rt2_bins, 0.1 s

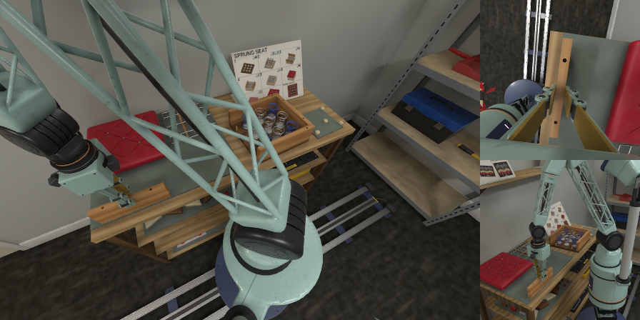R 495 135 91, 0 0 -100, 84 -54 0, 21. Base. Head -58 54. Camera 19 148 687, 31 -50 -81, -85 -53 0

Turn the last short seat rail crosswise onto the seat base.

0 128 128 130 128 128 128 241 128 128 128 128 128
